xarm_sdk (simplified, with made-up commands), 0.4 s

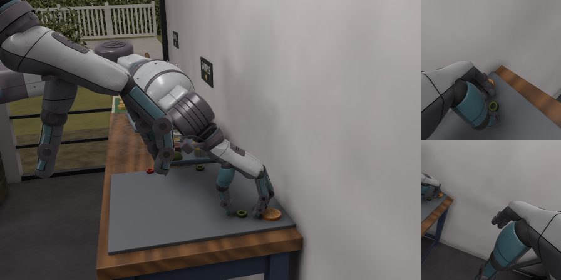R 582 -329 312, 1 0 -100, 100 0 1, 119, tips 21 -14 152, 30 130 154, 6 130 155. L 817 28 31, 0 1 -100, -99 17 0, 39, tips 21 -28 153, 33 -87 155, 9 -88 155. Camera 679 -805 496, 7 94 -33, 100 -9 -3
right.set_servo_cartesian([581.7, -328.9, 312.3, 179.2, -0.1, 90.1])
right.set_gripper_position(850)
right.move_thumb(21.3, -13.6, 151.9)
right.move_index(29.9, 129.6, 153.6)
right.move_middle(5.8, 130.3, 154.5)
left.set_servo_cartesian([816.6, 28.5, 30.5, -180.0, 0.4, -99.7])
left.set_gripper_position(278)
left.move_thumb(21.5, -28.1, 153.1)
left.move_index(33.4, -86.8, 154.5)
left.move_middle(9.1, -87.9, 154.6)

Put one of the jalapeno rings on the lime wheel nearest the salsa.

right.set_servo_cartesian([582.1, -329.0, 312.3, 179.3, -0.1, 90.1])
right.move_thumb(21.2, -13.5, 151.9)
right.move_index(30.0, 129.5, 153.6)
left.set_servo_cartesian([816.6, 28.4, 30.5, -180.0, 0.4, -99.7])
left.set_gripper_position(218)
left.move_thumb(21.4, -32.2, 153.1)
left.move_index(33.4, -82.6, 154.5)
left.move_middle(9.1, -82.7, 154.6)
